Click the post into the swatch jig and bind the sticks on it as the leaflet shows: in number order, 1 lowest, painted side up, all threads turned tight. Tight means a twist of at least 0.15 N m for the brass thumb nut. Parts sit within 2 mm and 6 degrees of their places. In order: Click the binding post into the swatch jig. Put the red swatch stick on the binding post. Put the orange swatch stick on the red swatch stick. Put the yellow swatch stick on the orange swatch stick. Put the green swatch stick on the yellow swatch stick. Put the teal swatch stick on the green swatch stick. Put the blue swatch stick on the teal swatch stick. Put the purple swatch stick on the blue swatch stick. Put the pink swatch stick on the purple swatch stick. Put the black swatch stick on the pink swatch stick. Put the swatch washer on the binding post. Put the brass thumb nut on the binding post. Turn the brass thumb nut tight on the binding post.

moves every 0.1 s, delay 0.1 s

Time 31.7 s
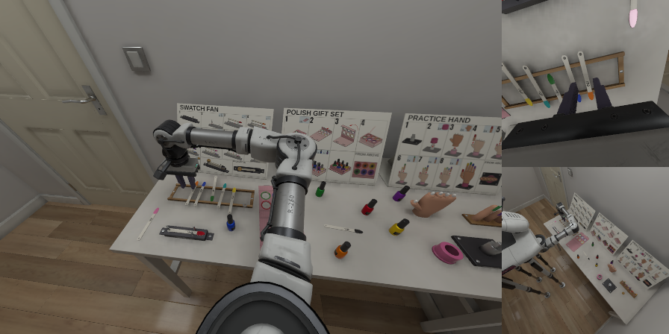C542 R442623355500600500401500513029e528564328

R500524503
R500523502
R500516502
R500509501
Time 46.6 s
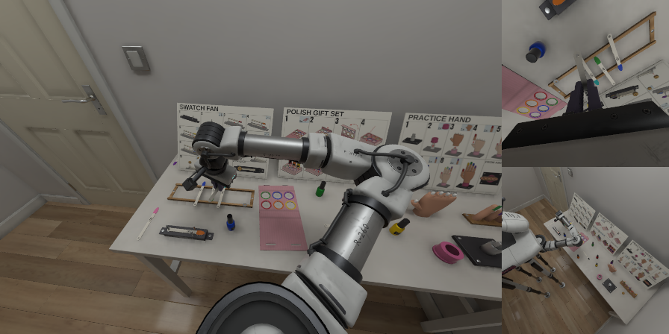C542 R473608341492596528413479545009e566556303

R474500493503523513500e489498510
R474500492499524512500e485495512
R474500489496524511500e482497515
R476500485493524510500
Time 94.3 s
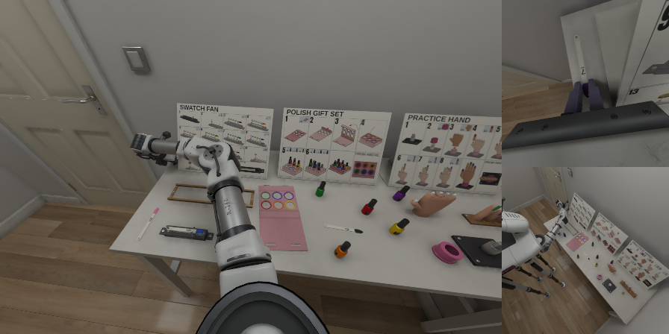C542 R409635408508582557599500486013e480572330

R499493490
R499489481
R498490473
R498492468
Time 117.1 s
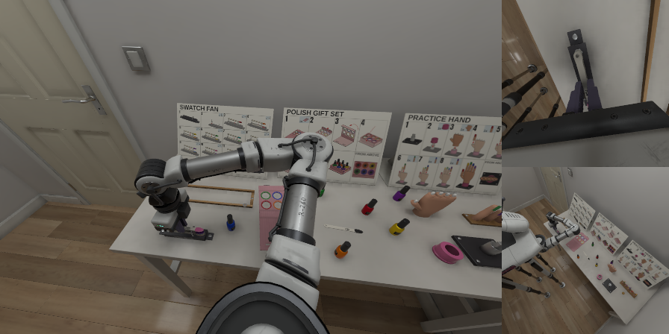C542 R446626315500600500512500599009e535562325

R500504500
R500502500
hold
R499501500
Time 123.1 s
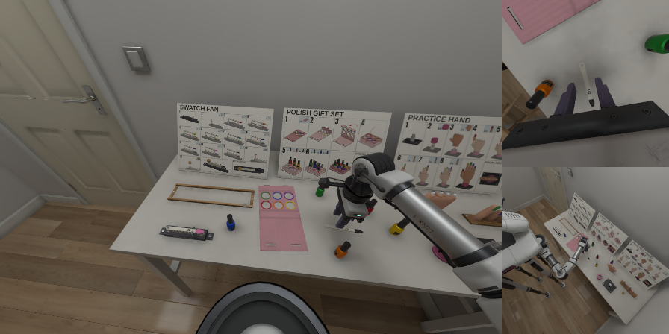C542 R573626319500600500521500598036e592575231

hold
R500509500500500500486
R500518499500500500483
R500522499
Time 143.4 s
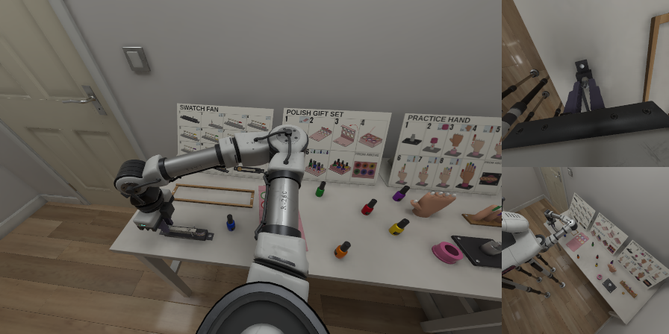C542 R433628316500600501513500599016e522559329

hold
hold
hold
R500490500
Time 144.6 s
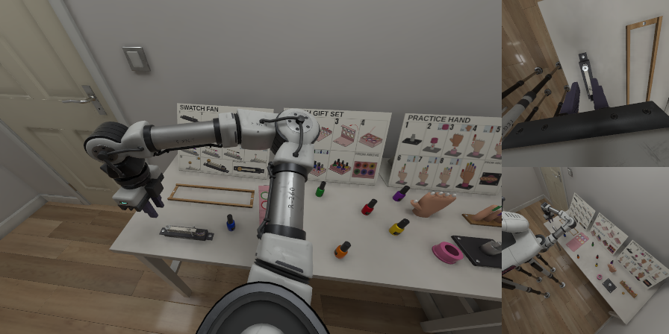C542 R434603316499600501513500599023e523548325

hold
hold
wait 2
B499498500
B499494500
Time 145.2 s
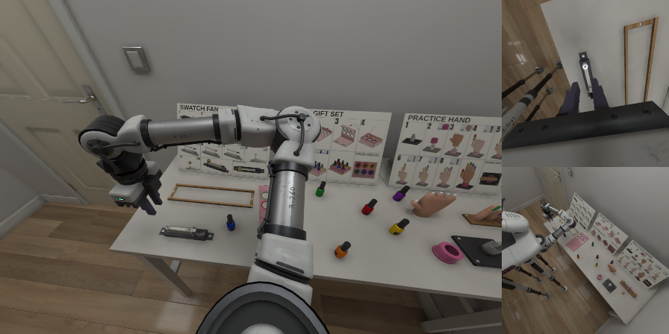C542 R434601316500600500513500599023e523547324

B500489500
B500483500
B500477500
B500471499
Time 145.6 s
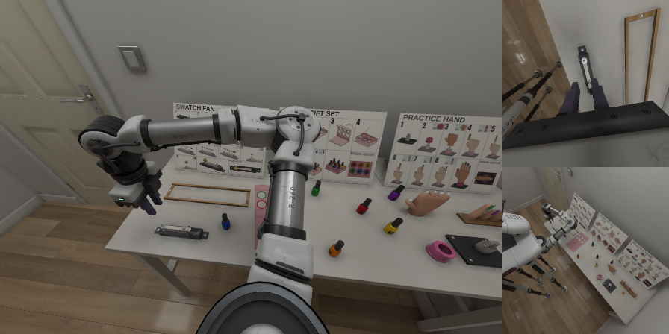C542 R434601316500600500513500599023e522547325

B500467499
B499464500
B499462500
B500460500
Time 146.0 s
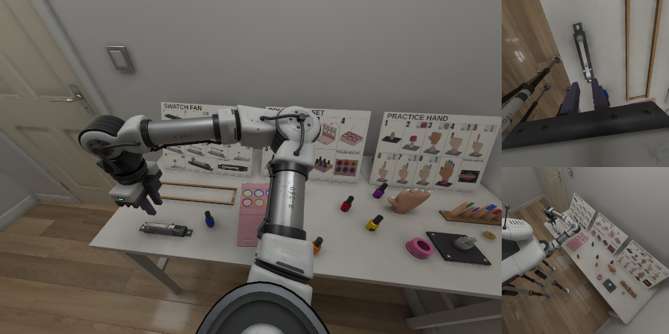C542 R434601316500600500513500599023e521547325

B500459499
B499459499
B499460499
B500462500
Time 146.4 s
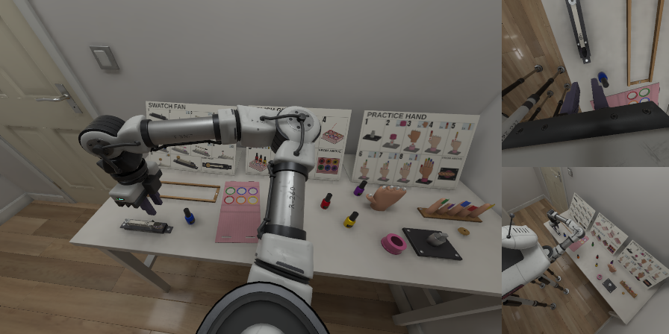C542 R434601316500600500513500599023e521547325

B500465500
B500469500
B500473500
B500478500
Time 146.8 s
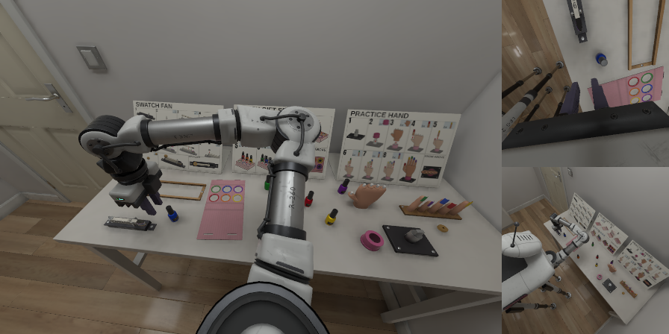C542 R434601316499600500513500599023e522547325

B499484500
B499490499
hold
hold
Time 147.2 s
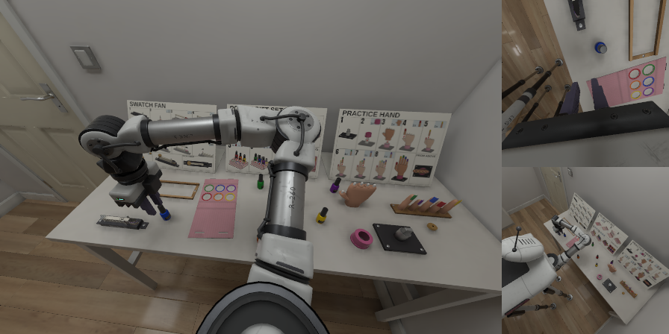C542 R434601316499600500513500599023e523547325

hold
hold
hold
hold
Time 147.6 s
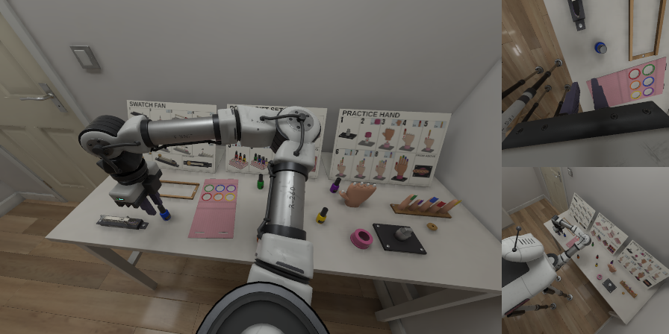C542 R434601316500600500513500599023e523547325

hold
R512499501504503504500
R525498505508506507500e538509492
R534497514512508509500e550518489
R537497523514510510500e555517482
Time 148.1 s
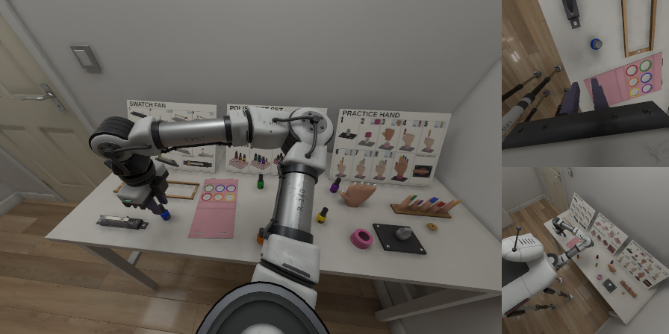C542 R439601317495600507517494598023e531548323

R537498533513511509500
R536498539511511506503
R539499538508511503500
R544499533506510501505
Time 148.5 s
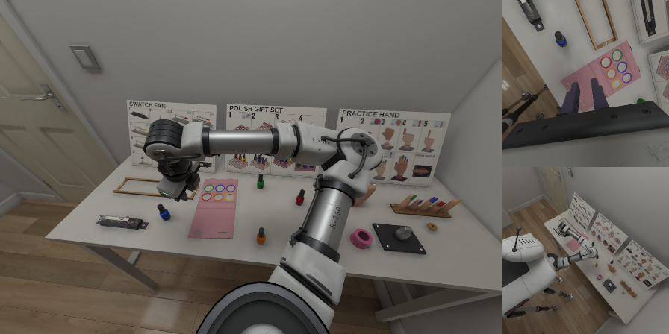C542 R455600330485595527534479592023e553554313

R549500526504510499500
R552500520502510497500
R554500515501510497500
R556500512501509497503e530509465
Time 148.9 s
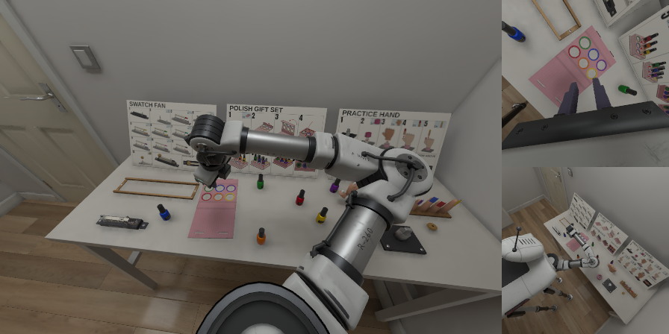C542 R476600342490593535547473584028e569557300

R557500508501509497500e528511464
R556500505500509497500
R556500501500509497500
R557500497500509497503
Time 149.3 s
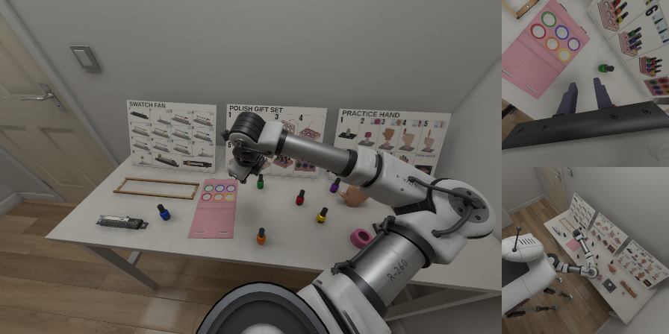C542 R501600345499593536557471576031e581562284

R557500494500509497500
R556500491499509497500
R555500487499510497500
R554500484499510497503
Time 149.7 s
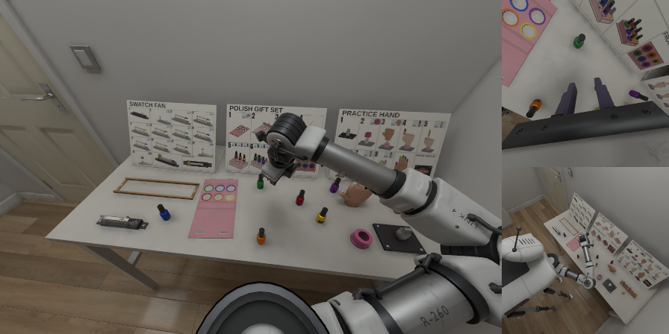C542 R526600342507593536566469568034e589564265

R553500481499510497500
R552500478499511497500
R551500475500512498500e502510455
R550500473500512498504
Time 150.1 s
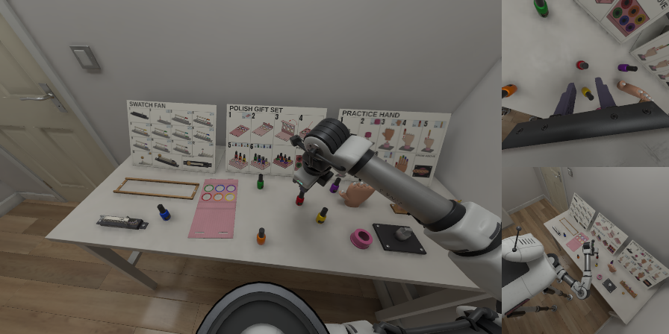C542 R550600334516593532575467558037e592567245

R549500473500512498500
R549500475500513498500
R551500481501513498500
R553500488501513498503
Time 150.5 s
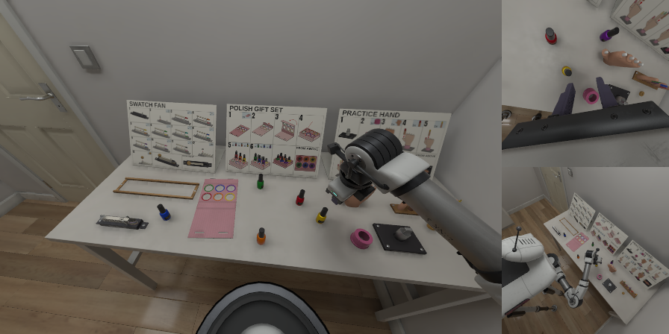C542 R572599322524593529583465542041e591571226

R555500494501512499500
R556500499502511499500
R556500501502511499500
R557500501502511499500
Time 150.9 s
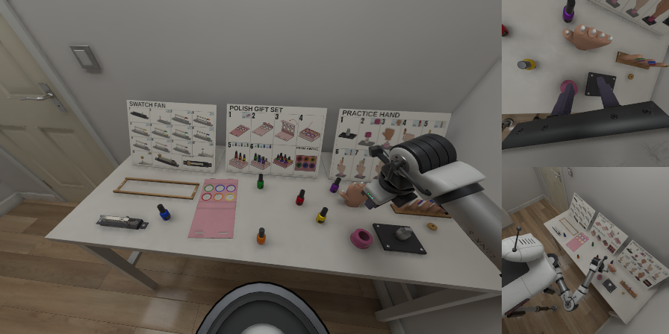C542 R595600318531592526589463526044e589573218

R557499501502511500500
R556500501501511501500e503502511
R555500501499511504500
R553502501497511508500
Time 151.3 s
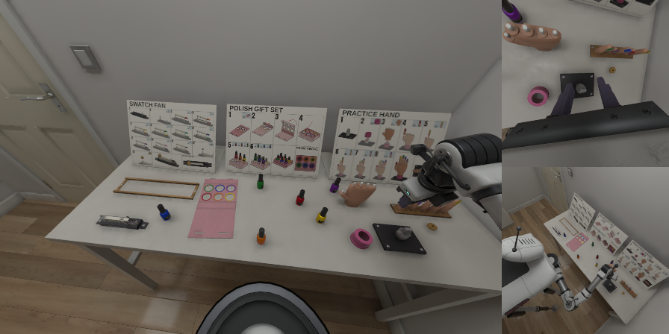C542 R621600317534591522592463510044e590573220

R552506500495511512500
R549512500493511515500
R542521501492509516500
R534529501492508516500
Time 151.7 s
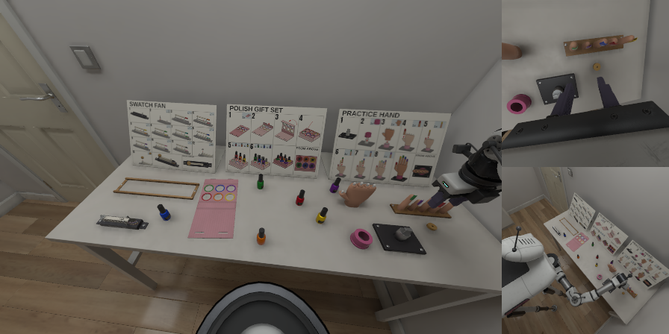C542 R643603316520597511598481496044e592571234

R524536501494506512500
R515540501496503507500
R507534501498501503500
R502524502
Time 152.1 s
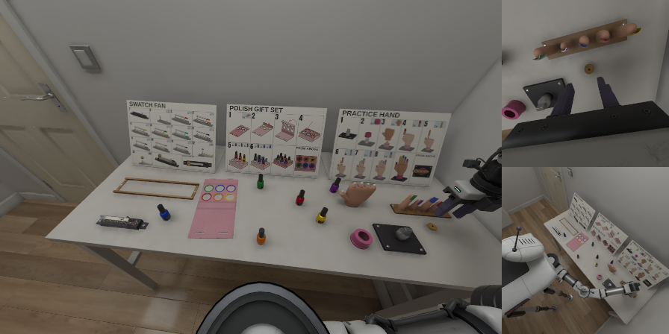C542 R655618316501600501599499488044e592574252

R500513501500500500500
R500505501
hold
hold
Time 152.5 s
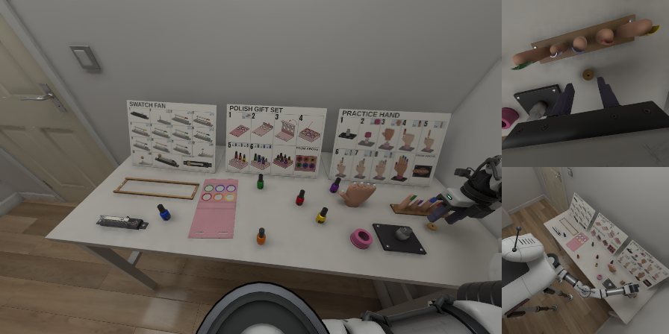C542 R655625316500600500599500488044e592577253

hold
R500500500
hold
R500500501
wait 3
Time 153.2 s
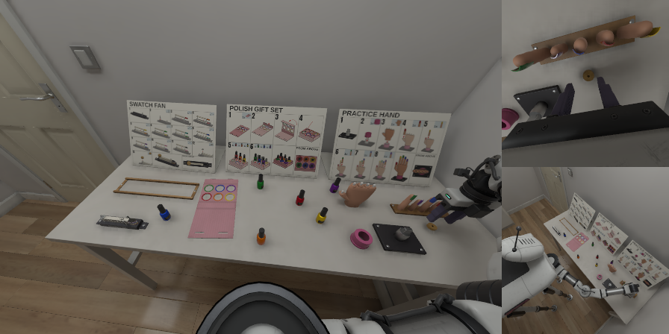C542 R655625316500600500599500488044e592577253

R501507500500500500495
R503515499500500500490
R504521499
R503522500
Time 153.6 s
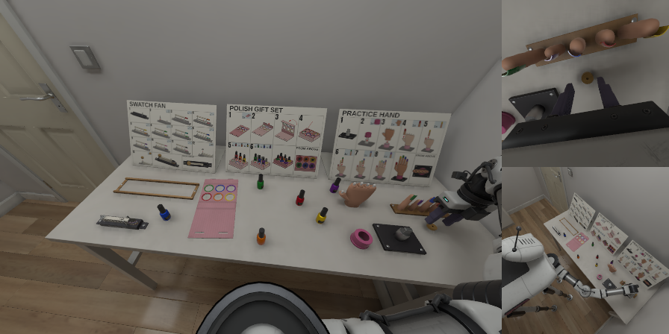C542 R656629316500600500599500488037e592579253

R502519500
R501515500
R500510500500501500500
R500506500
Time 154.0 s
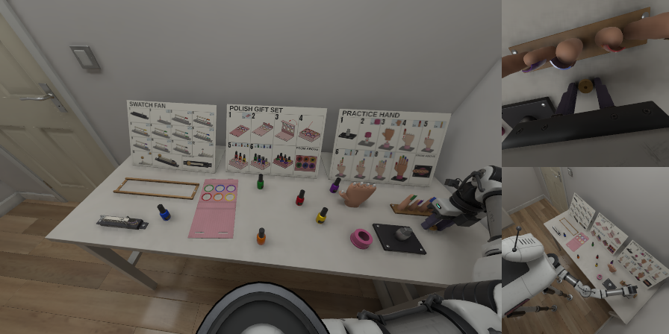C542 R657637316500600500599500488034e592583254

hold
hold
R500505500500500501466
hold
hold
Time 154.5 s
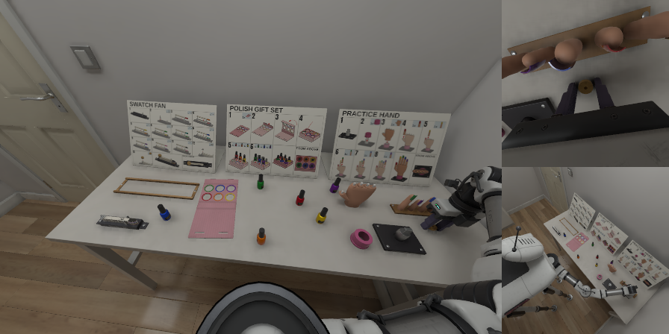C542 R657637316500600500599500487034e592583254

hold
hold
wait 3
R499501500
R499497500
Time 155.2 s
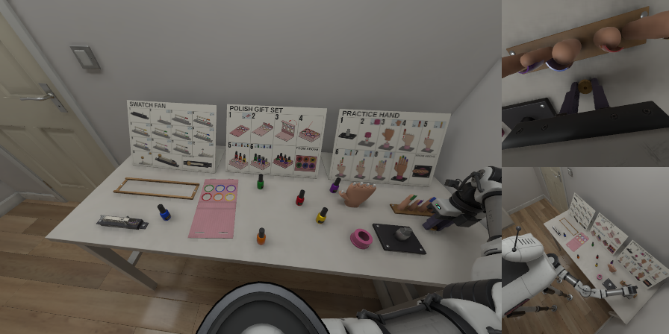C542 R658637316500600500599500487024e592583254

R499487500
R499477500
R500474500
R500477500
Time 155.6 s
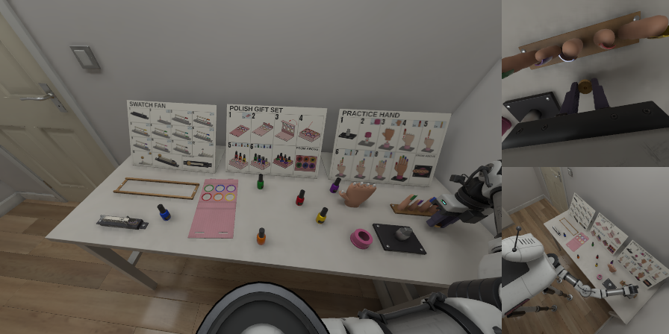C542 R657630316500600500599501487024e592580254

R500483500
R500491500
hold
hold
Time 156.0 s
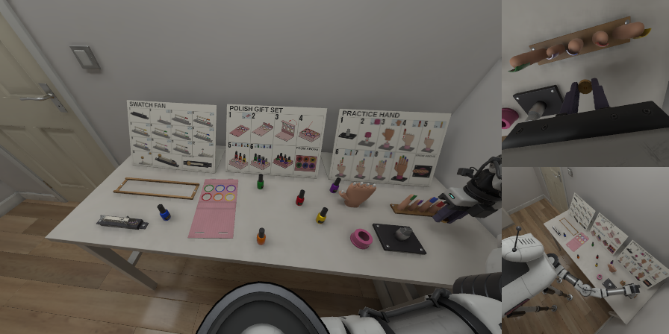C542 R657624316499600500599501487024e592577255

hold
R497487500500500498500
R493473500502499496500
R486462501504498493500e502489473
R479459501505498489500e502491465
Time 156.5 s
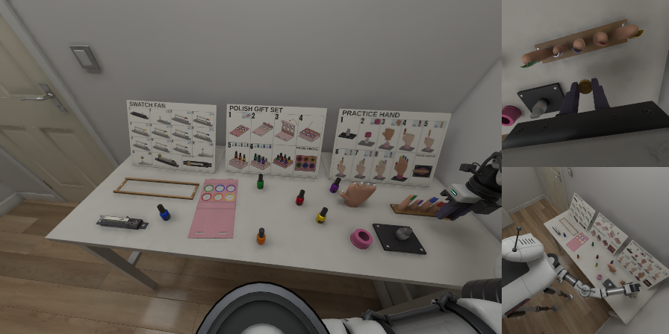C542 R656618316503600501599497487024e592574251

R470462502507498486500
R461470503509497485500
R453481503510496486500
R449491503508496488500
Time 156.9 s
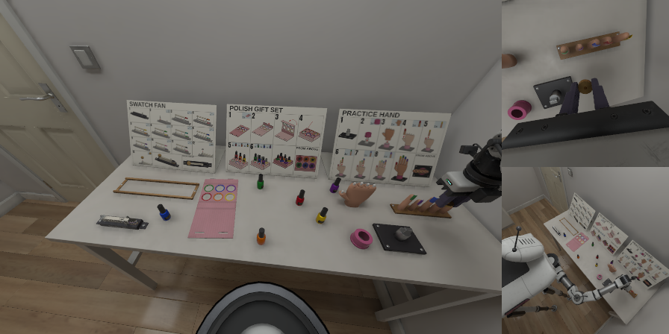C542 R643602318523597512597478490024e592571233

R446497503506496492500
R444499503504496496500
R444500502502495499500
R444501501501495502500e499504497
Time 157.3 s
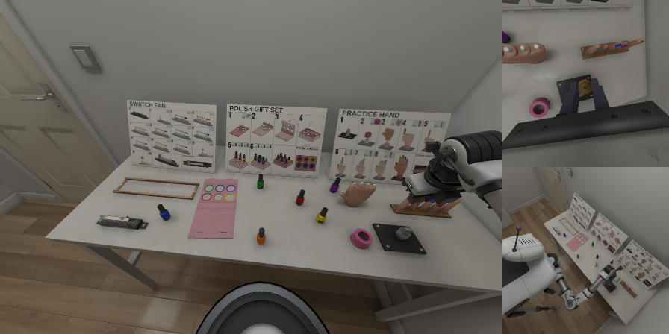C542 R620599319536591523593465493024e590572221

R443501502501496503500e501505502
R442501502500496503500
R442501502500495504500
R443502502500495504500
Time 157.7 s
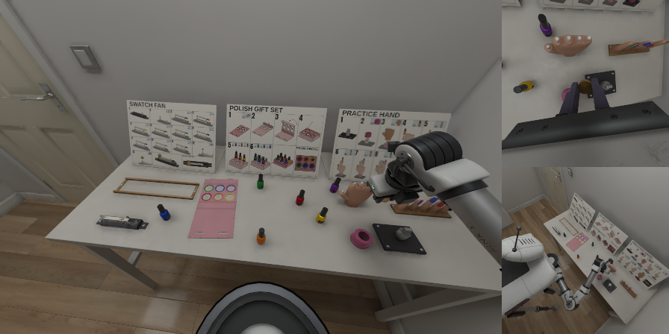C542 R595599320532591527594467498024e590573220

R444501507500495504500
R445501512500495504500
R447501519501495505500
R448500524501494505500
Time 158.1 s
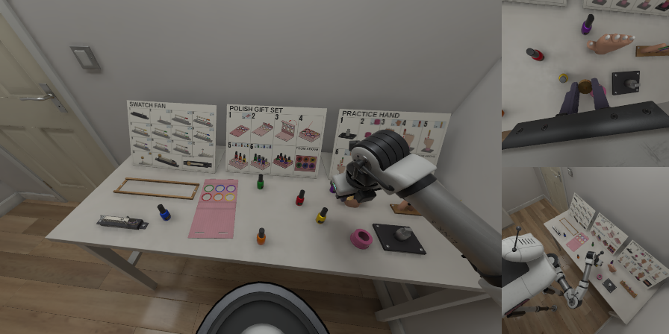C542 R571600323525592529596472505024e591571228

R448500525501494505500
R448501525502495505500
R447500523502495505500e496497548
R446500520501495505500
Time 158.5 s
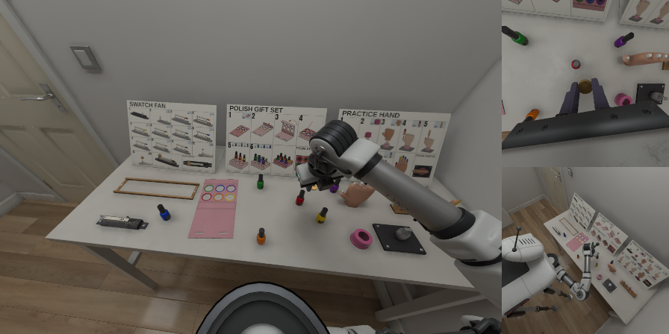C542 R548600334516593533597479512024e592568247

R446500517501496505500
R445500514502496505500
R444500510501495505500
R443500506501495505500
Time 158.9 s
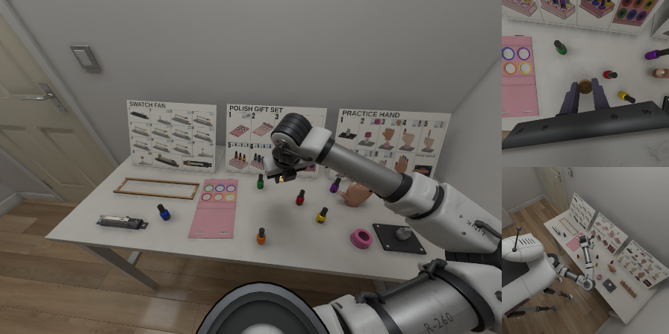C542 R524600342508593535597485518024e588565268

R443500503501496505500
R443500500500496505500
R443500497499496505500e475495541
R444499493500496505500e473497539
